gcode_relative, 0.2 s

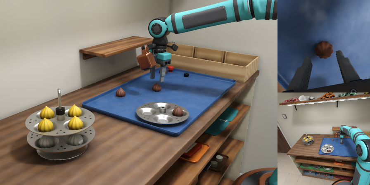R 646 212 65, 0 0 -100, -100 7 0, 47. Camera -189 1239 492, 63 -69 -35, -73 -69 3

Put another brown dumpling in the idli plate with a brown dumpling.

G91 G1 X-0.7 Y0.5 Z-20.5 A0.0 B0.0 C0.0 S45.7
